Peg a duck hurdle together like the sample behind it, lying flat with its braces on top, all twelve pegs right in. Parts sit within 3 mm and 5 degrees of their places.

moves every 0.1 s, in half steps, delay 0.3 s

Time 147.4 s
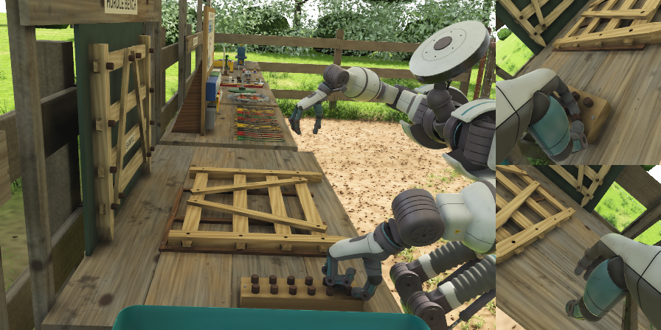C517 R569609741500600501402500481052t521522653i530594655m505594655e686582810 L564640477498600501584502446003t524460633i527427636m509446582e697580466

L498438542
L494458573
L493484596
L492500607
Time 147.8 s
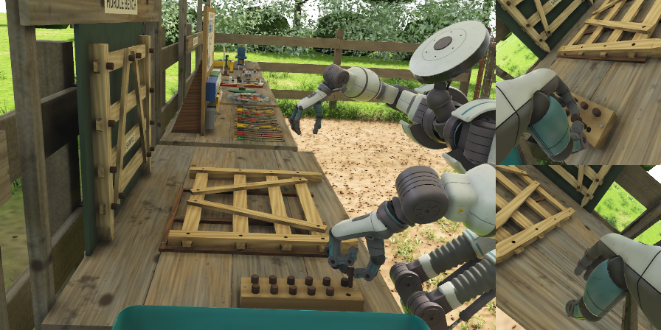C517 R569608741500600501402500481052t521522653i530594655m505594655e686582810 L564627479498600501584502447003t524460633i527427636m509445581e697579466

L492502607
L494500606
L494500608
L494502608
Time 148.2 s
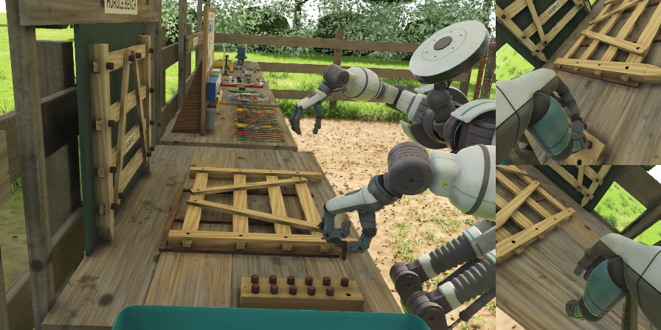C517 R569609741500600501402500481052t521522653i530594655m505594655e686582810 L563623500498600500585501447003t524460633i527427636m509445581e694578466

L492500607
L492500607
L493502604
L495512581
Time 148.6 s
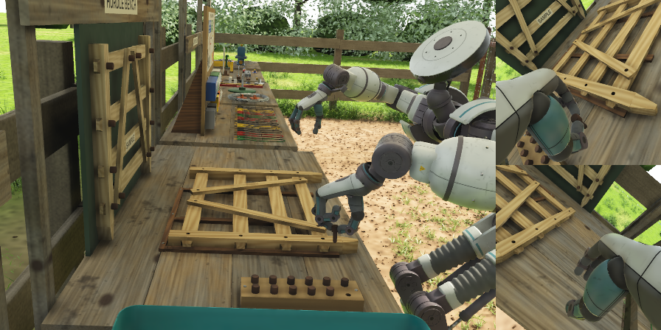C517 R569608741500600501402500481052t521522653i530594655m505594655e686582810 L561623523498600500585502447003t524460633i527427636m509445581e687577465

L497524553
L499518523
hold
L502502499
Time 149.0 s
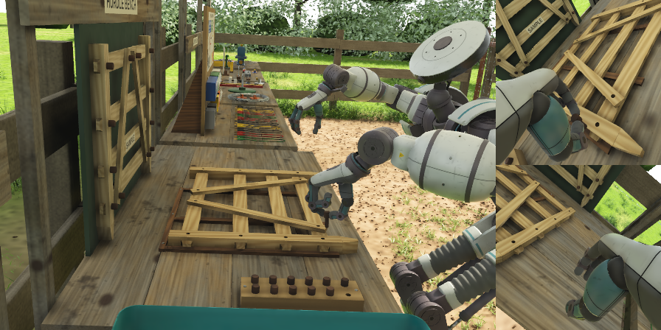C517 R569609741500600501402500481052t521522653i530594655m505594655e686582810 L560625542499600500585501447003t524460633i527427636m509445581e677577465

hold
L500502500
L498512499
L498526499
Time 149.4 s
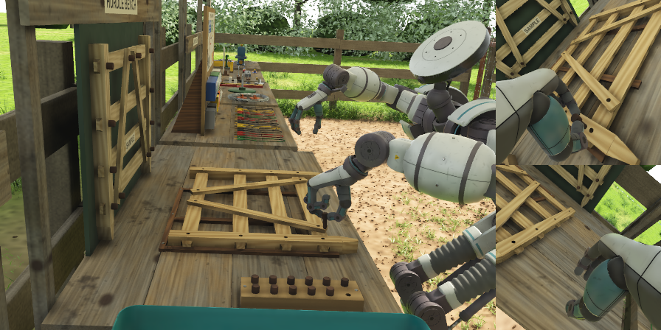C517 R569608741500600501402500481052t521522653i530594655m505594655e686582810 L560627544498600501584502447003t524460633i527427636m509445581e677578465

L498530501
L498526501
L500522500
L500518500
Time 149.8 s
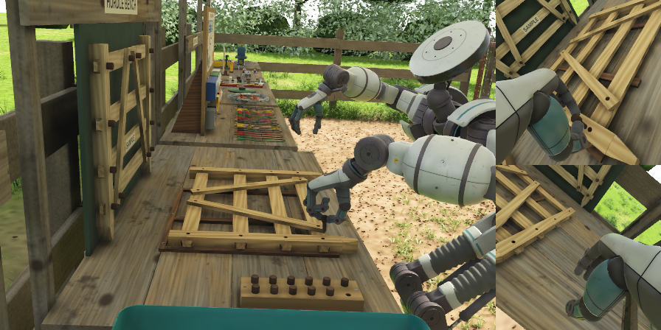C517 R569609741500600501402500481052t521522653i530594655m505594655e686582810 L560630544498600501584502447003t524460633i527427636m509445581e677578465

L500520500
L500524500
L500528500
L500526500
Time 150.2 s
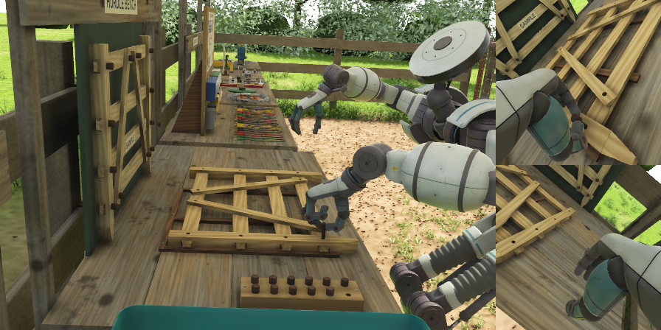C517 R569608741500600501402500481052t521522653i530594655m505594655e686582810 L560635544498600501584502447003t524460633i527427636m509445581e676578465

L500518500
hold
hold
hold
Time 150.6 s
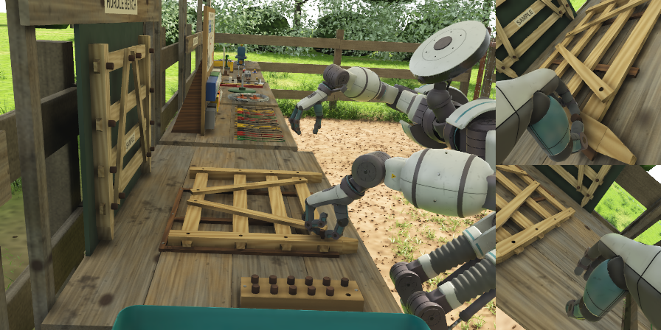C517 R569608741500600501402500481052t521522653i530594655m505594655e686582810 L560640544498600501584502447003t524460633i527427636m509445581e676579465

Lt501498500i500502499
Lt500499500i500501500
Lt500501500i500499500
hold
Lt500501500i500498500
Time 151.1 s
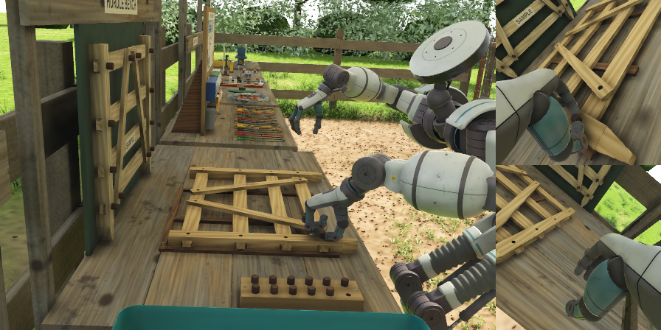C517 R569608741500600501402500481052t521522653i530594655m505594655e686582810 L560641544498600501584502447004t524460633i527427636m509445581e676579465

Lt500501500
L500498500t500505500i499495500
Lt500506501i499494500m500501505
Lt500504500m500500507
Lt500500499m500500508
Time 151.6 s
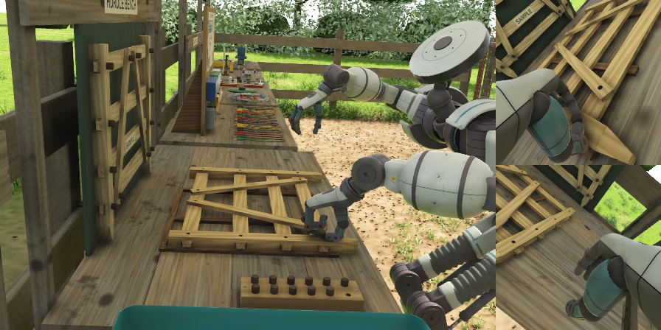C517 R569609741500600501402500481052t521522653i530594655m505594655e686582810 L560641544498600501584502447008t524463634i527425636m509445581e676579465

Lt500497499i500499499m500500507
Lm500500505
hold
Lm500500502
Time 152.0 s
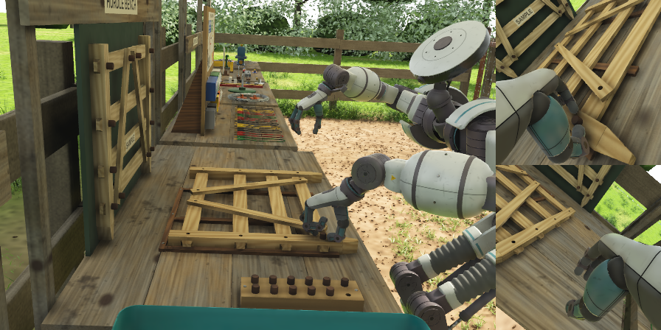C517 R569609741500600501402500481052t521522653i530594655m505594655e686582810 L560640544498600501584502447013t524466633i526420636m509446589e676579465

hold
L500490500
L500466500
L502450485
L505452453
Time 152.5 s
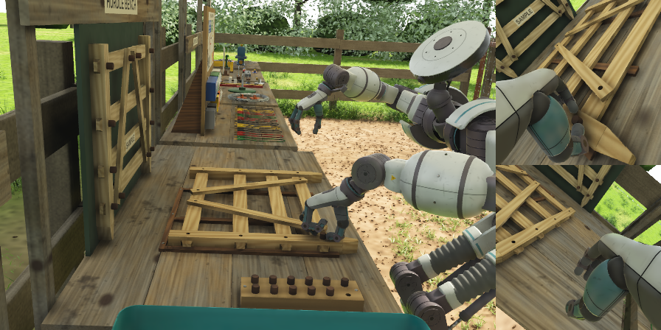C517 R569609741500600501402500481052t521522653i530594655m505594655e686582810 L560640544498600501584502447011t524464633i526419635m509446593e676579465

L506466423
L508486408
L508500400
L507506398e544502501
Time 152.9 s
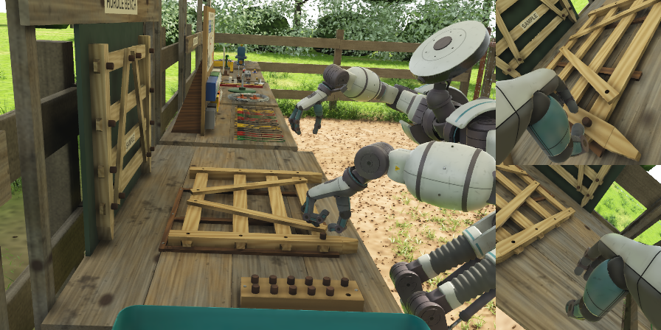C517 R569609741500600501402500481052t521522653i530594655m505594655e686582810 L560631538498600501584502446011t524464633i526419635m509446593e682577465

L506504400
L506502400
L508504400
L508504402
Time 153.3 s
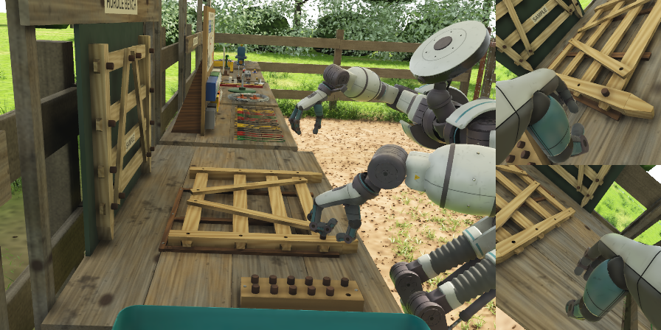C517 R569609741500600501402500481052t521522653i530594655m505594655e686582810 L562631516498600501584502446011t524464633i526419635m509446593e692576465

L509504410
L506502427
L503500453
L502500479e502510499
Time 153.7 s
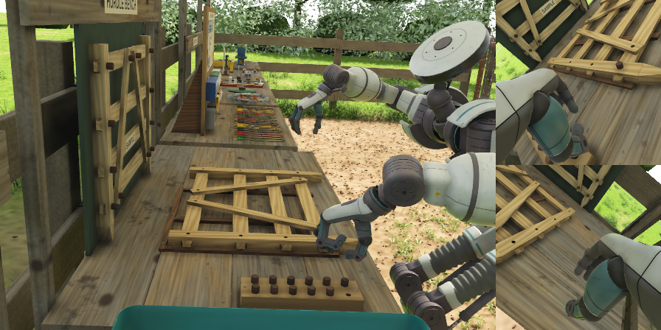C517 R569608741500600501402500481052t521522653i530594655m505594655e686582810 L563631495498600501584502446011t524464633i526419635m509446593e697575466

Le500510500
hold
L500500500500500500500
L498500501
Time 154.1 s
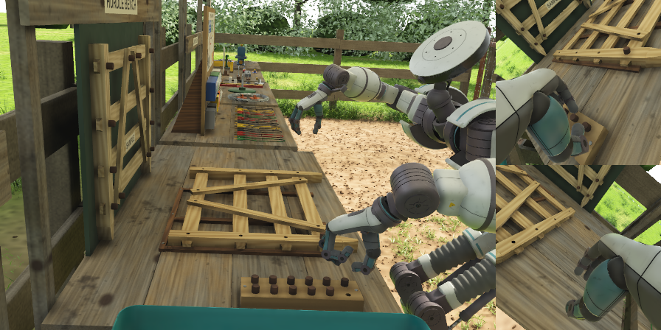C517 R569608741500600501402500481052t521522653i530594655m505594655e686582810 L564631487498600501584502446011t524464633i526419635m509446593e698576466

hold
hold
L500514500
L500530500
L500538500
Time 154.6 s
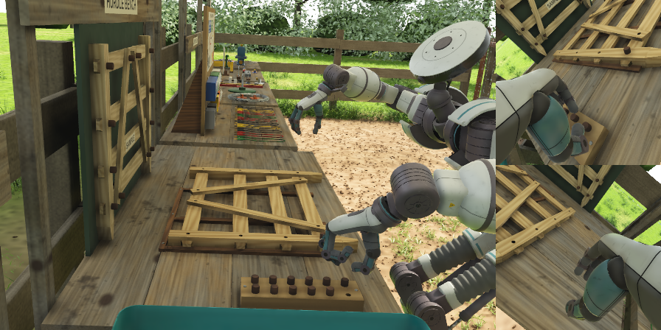C517 R569608741500600501402500481052t521522653i530594655m505594655e686582810 L564632487498600501584502446011t524464633i526419635m509446593e698576466

L500534500
L500530500
L500526500
L500516500
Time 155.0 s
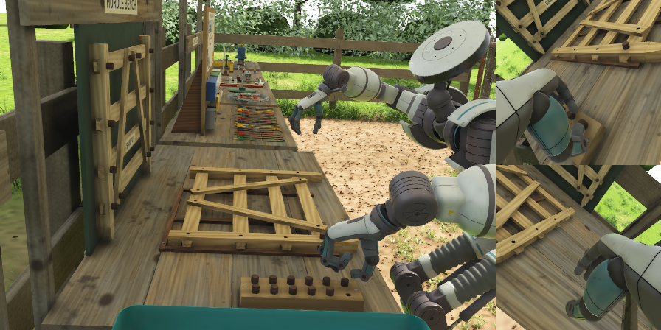C517 R569609741500600501402500481052t521522653i530594655m505594655e686582810 L564638487498600501584502446011t524464633i526419635m509446593e697576466

hold
hold
Lt500499500i500501500
Lt500496500i500504500
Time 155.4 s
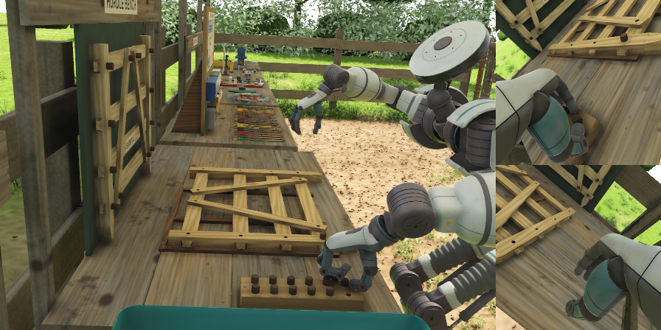C517 R569609741500600501402500481052t521522653i530594655m505594655e686582810 L564642487498600501584502446011t524464633i526419635m509446593e697576466

hold
Li500504500
Lt500498500i500504500
Lt500498500i500504500
Lt500497500i500505500
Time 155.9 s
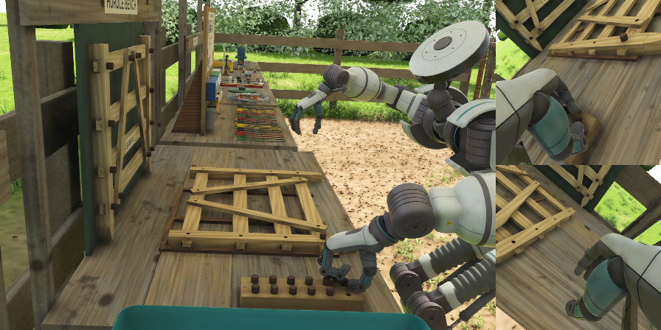C517 R569609741500600501402500481052t521522653i530594655m505594655e686582810 L564642487498600501584502446006t524460633i526423635m509446593e697576466

Lt500500499i500501499m500500499
Lt501499498i501502498m500500496
hold
Lt501496499i501503499m500500496
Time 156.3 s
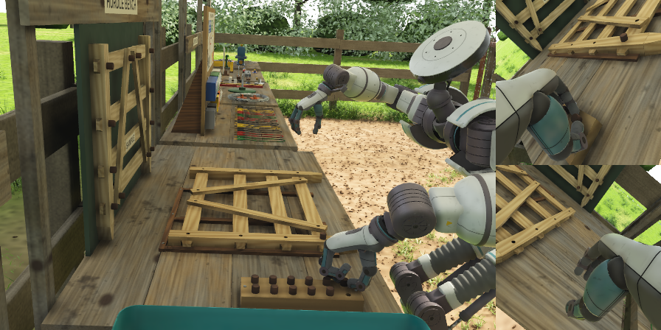C517 R569609741500600501402500481052t521522653i530594655m505594655e686582810 L564642487498600501584502446004t524460634i527426636m509446593e697576466

Li500503500m500500496
Lm500500496
Lm500500496
Lt500497499m500500496
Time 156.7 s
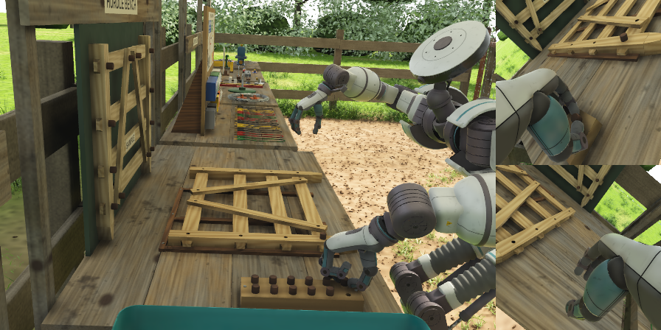C517 R569609741500600501402500481052t521522653i530594655m505594655e686582810 L564642487498600501584502446003t525459633i527426635m509446588e697576466

L500498500m500500496
L500482500
L500464500
L500450500
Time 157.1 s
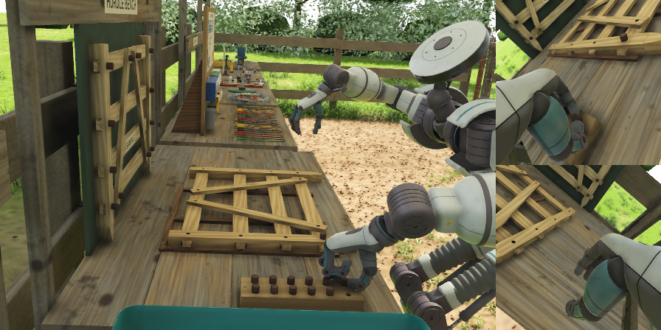C517 R569609741500600501402500481052t521522653i530594655m505594655e686582810 L564642487498600501584502446003t524459633i527426635m509446583e697576466

L499444504
L492436515
L484436532
L470458559
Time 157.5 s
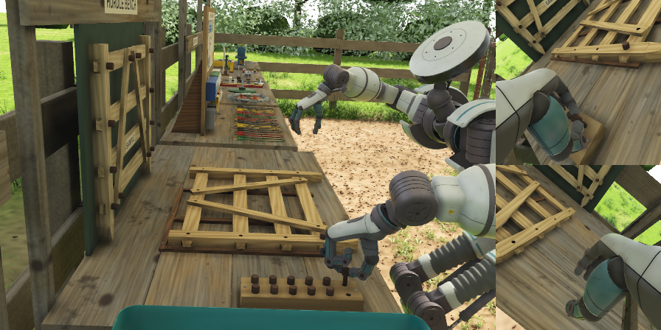C517 R569608741500600501402500481052t521522653i530594655m505594655e686582810 L564632487498600501584503447003t524459633i527426635m509446581e698576466

L457484581
L452500591
L452502591
L452500591
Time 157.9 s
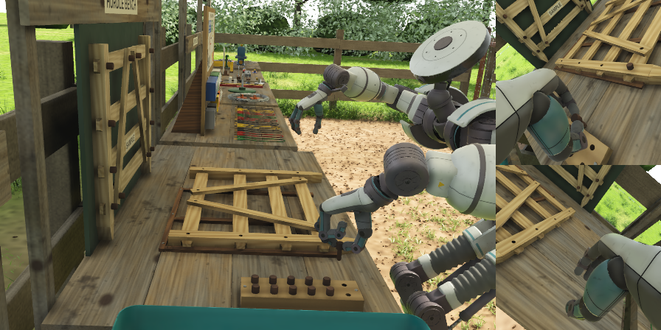C517 R569608741500600501402500481052t521522653i530594655m505594655e686582810 L558623499498600501584502446003t524459633i527426635m509446581e691576465

L453500593
L452500591
L452500591
L452500591e419504507
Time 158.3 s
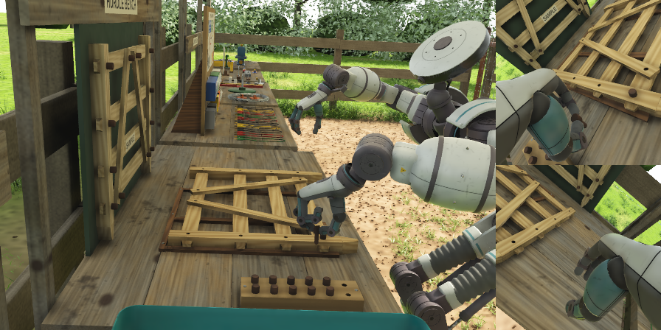C517 R569608741500600501402500481052t521522653i530594655m505594655e686582810 L548623518498600501584502447003t524459633i527426635m509446581e676577465

L455502588e424498510
L467512566e443502511
L481524541
L492520517
